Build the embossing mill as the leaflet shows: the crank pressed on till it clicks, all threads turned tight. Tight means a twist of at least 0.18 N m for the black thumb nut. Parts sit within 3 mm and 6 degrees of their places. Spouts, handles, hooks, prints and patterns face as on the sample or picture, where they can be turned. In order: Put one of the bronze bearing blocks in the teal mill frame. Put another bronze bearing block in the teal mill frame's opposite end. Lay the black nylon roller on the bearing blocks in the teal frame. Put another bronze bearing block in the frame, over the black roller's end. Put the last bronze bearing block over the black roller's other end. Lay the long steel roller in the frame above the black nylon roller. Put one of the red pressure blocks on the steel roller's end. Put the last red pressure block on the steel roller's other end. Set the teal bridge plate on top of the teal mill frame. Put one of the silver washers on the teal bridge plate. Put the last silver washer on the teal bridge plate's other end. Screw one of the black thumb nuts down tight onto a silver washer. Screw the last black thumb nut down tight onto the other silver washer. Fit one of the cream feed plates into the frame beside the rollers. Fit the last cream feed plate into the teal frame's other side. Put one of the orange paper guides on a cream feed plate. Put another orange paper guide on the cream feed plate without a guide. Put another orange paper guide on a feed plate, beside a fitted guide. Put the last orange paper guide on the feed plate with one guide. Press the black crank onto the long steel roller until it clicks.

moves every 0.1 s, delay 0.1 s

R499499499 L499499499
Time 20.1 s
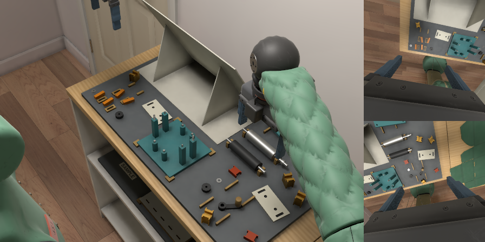C547 R541684410500600500557500418110e558650287 L447673511500600500557500418110e320615514

hold
L499498499
L498498500
L496498501500499500500
L495498502
L494498503500499499500
L493498504501498499500e498500499
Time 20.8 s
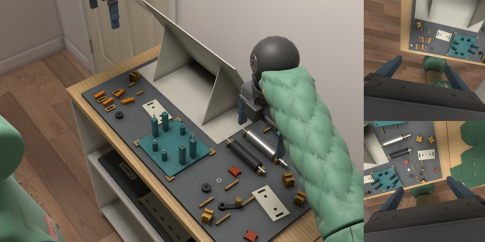C547 R541684410500600500557500418110e558650287 L446673512500600500558500418110e319615514

L491497505501498499500e497499497
L490497505500498499500e496500498
L489498506500497499500
L488498507500497499500
R500499499 L487498508500497499500e493505499
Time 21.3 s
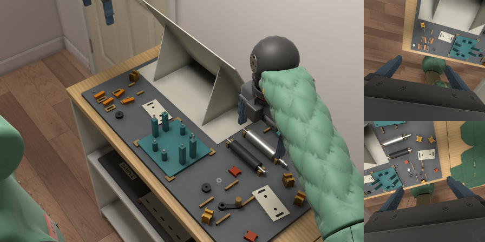C547 R541684410500600500557500418110e558649287 L441672516502600500562499421110e314617513

L486498508500497499500e492504498
L485498508500497499500e491505499
L485498508500497499500e491506500
L484499509500496499500e490507499
L483500509500496499500e489509499
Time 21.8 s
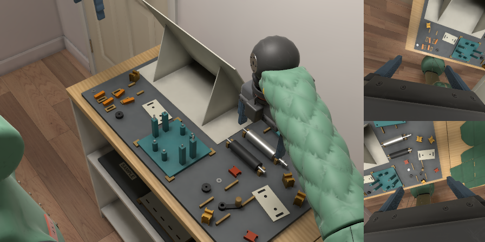C547 R541684410500600500557500418110e558649287 L434672521504600500566497425110e306622512

L482500509500496499500e488510500
L482501510499496499500e487511500
L482502510499496498500e487512500
L481503509499496498500e487514500
L481503508499496499500e488514501
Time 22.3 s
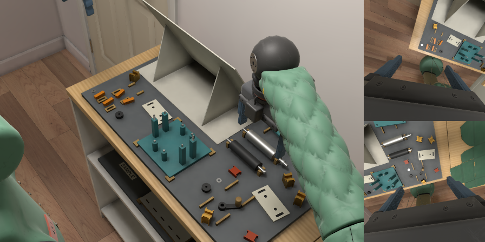C547 R541684411500600500557500418110e558650287 L424674527507600498571494430110e296629511

L482504508499497499500e488515501
L482505509499497499500e488516502
L482506508499496498500e488518502
L483507507498496498500
L483508507498497498500
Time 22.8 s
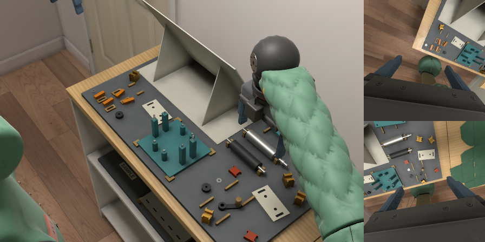C547 R541684411500600500557500418110e558650287 L415677532511599496575490435110e287639510

L485509507498497499500
L486510506498498499500e492522506
L487510505498498499500e493526508
L489511504498498498500e494526508
L490512504498498498500e495525508
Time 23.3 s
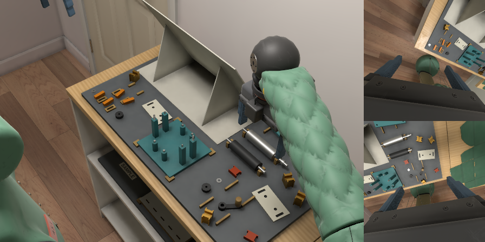C547 R541684411500600500557500418110e558650287 L407684536514599492578484439110e279654512

L491512503498499499500e497526510
L493513502498499499500e500527511
R500499498 L495513501497499499500e501528512
L497513501e502529513
L499513501498500499500e504529514
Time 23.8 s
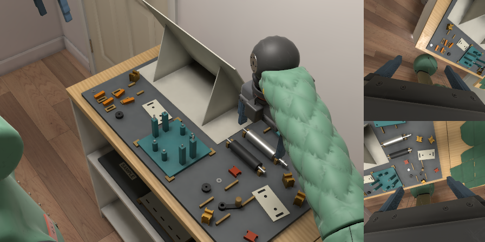C547 R541684410500600500557500418110e558650287 L404691538517598488578479442110e276668515

L500513500498501499500e506528514
L502512499498501499500e507526514
L503512498498501500500e508527515
L505511498498501500500e510527516
L506510497499502500500e512525516
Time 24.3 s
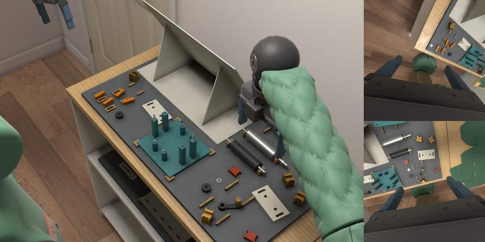C547 R541684410500600500557500418110e558650287 L405698538518597484577476441110e277678519

L507510496499502500500e513525516
L509509496499502500500e514523516
L510508496499503500500e516519516
L511508495500503500500e517519516
L511507494500503500500e517516515
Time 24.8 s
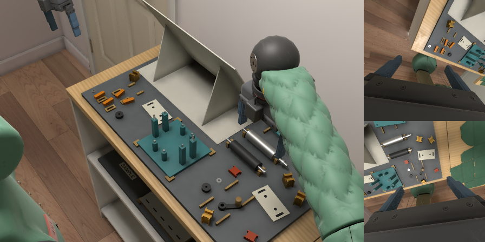C547 R541684410500600500557500418110e558650287 L410704537517597481575475439110e282689525

L512506494500503501500e518515516
L512505494501503501500e519511515
L513504494501503501500e520511516
L513503494501503501500e520509515
L513502493501503501500e519507514
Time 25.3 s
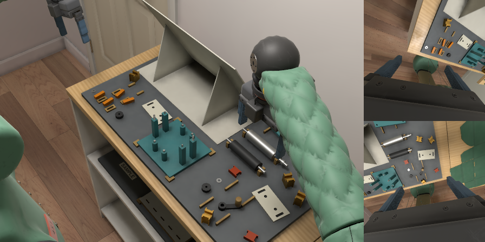C547 R541684410500600500557500418110e558650287 L417707535515597481572476434110e289695531

L512501493502503501500e519505513
L512500493502503501500
L512500493502503502500
L512500493502503502500
Re502502504 L512499493502503502500e520500511
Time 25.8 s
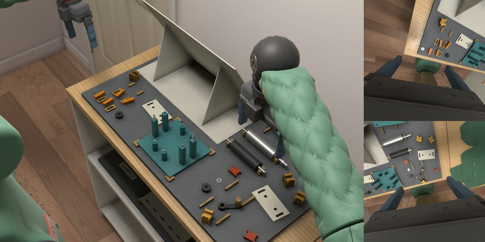C547 R541684410500600500557500418110e558650287 L423708532511598484568481430110e298698537

L511498494502502501500e518498510
L511496493503503501500e519496509
L512497493504503502500e520496510
L510497494503502502500e519495509
L509497494503502502500e517495508
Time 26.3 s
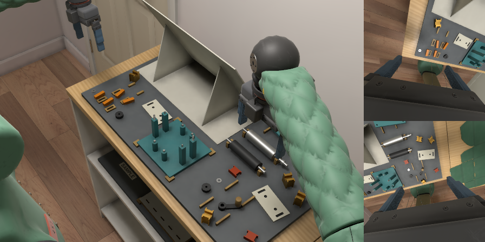C547 R541684410500600500557500418110e558650287 L430708529507599488566486426110e307696542

L508496494503502502500e515493507
L507496494503502501500
L507495495503502501500
L506496496503502502500
L506496496e514492505
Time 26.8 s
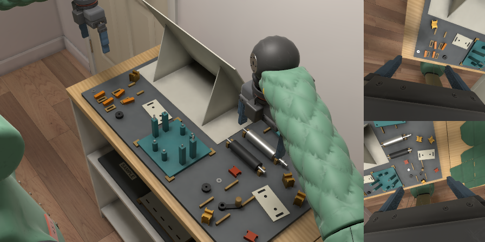C547 R541684410500600500557500418110e558650287 L434707527504600493563492423110e313694545

L505496496502501501500e512492504
L504495496503501501500e511493504
L504497496503501501500e511495504
L504496496502501501500e510495504
L503497497502501501500e509494503
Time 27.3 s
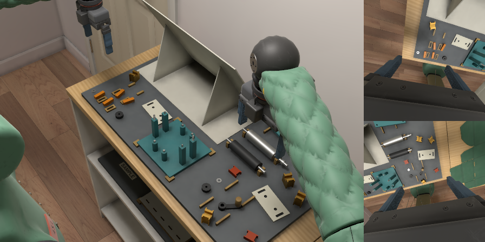C547 R541684410500600500557500418110e558650287 L436706526502600497562496422110e316691546

L502496497502501501500e508495503
L502497497e508494502
L502497497501500501500
L501497498
L501497498501500500500
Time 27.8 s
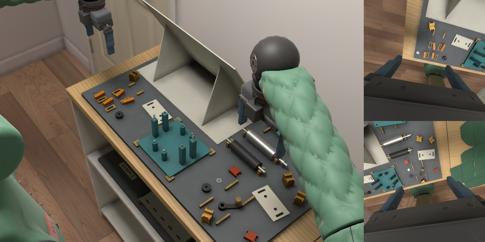C547 R541684410500600500557500418110e558650287 L437705525500600499561499421110e319688547

hold
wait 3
L500498498
L500497497
hold
hold
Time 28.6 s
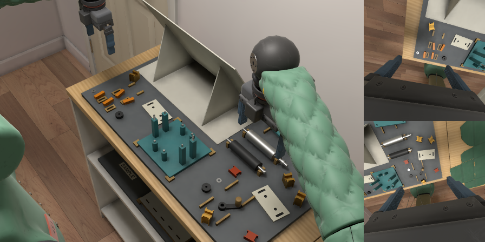C547 R541684410500600500557500418110e558650287 L437705525500600500561500421110e319688547

R499500498
R495508497500497500500
R490519495500495500460
R484531493500491500460e505513499 L500498498
R479541492500489500460e506516498
R476546491500487500460e507519499
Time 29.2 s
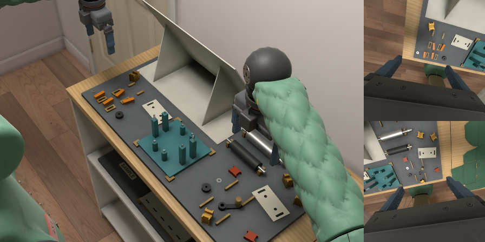C547 R536694409500600500565500424087e559655285 L438704525500600500561500421110e320688547

R475549490501486500460e507522501
R474551490501486500476e508523501
R474551490500486500500e509524503
R475549491500487500500e508521506
R476547491500487501500e507520507
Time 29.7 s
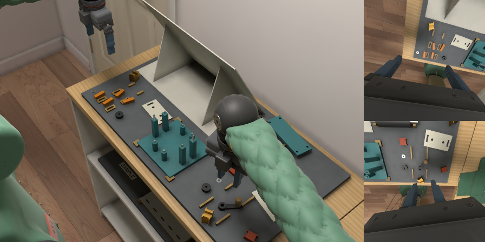C547 R524718405501600500580500440033e562663285 L437704525500600500561500421110e319688547

R479543491500488501500
R483536493500490500500
R488527495500493500500
R492519497500496500500
R497509498
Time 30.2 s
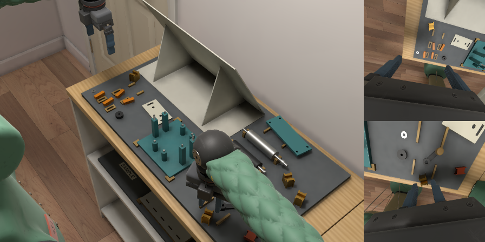C547 R514740402500600500590500457033e565674287 L438704525500600500561500421110e320688547

R499502498
hold
hold
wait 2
R500498498
R500497498
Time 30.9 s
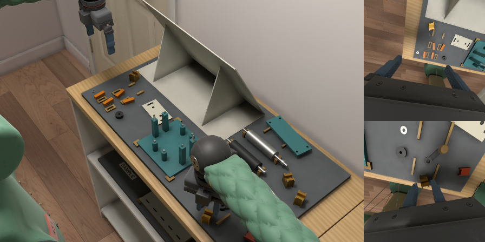C547 R514742401500600500590500457033e565674287 L438704525500600500561500421110e320688547

hold
hold
hold
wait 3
R500504499501499500500e500501503
R500510499
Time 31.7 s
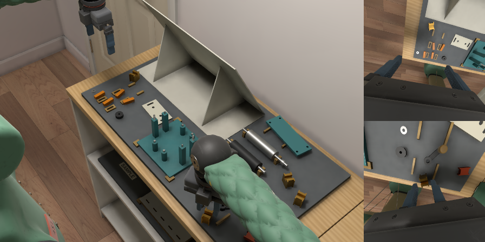C547 R514742401500600500591500458033e565674287 L437704525500600500561500421110e320688547

R500513499
R499514499500500501500
R499510499
R500505499
hold
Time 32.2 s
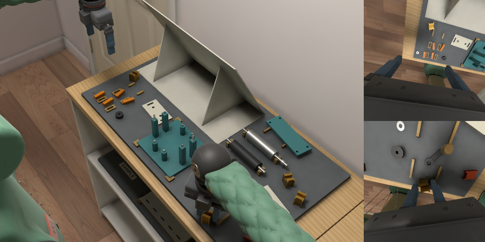C547 R514748401500600500591501458033e566677287 L438704525500600500561500421110e320688547

hold
R499498498500500500467
hold
R500499499
hold
hold
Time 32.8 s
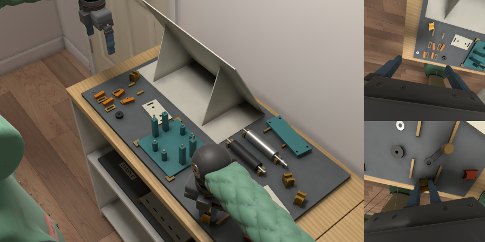C547 R514748401500600500591500458021e566677287 L437704525500600500561500421110e320688547

hold
R498491504500502500500
R496483511499505500500
R493476524499508500500e504482533 L499498499
R491474534498511500500e504477546
R489471542498513500500e502475556
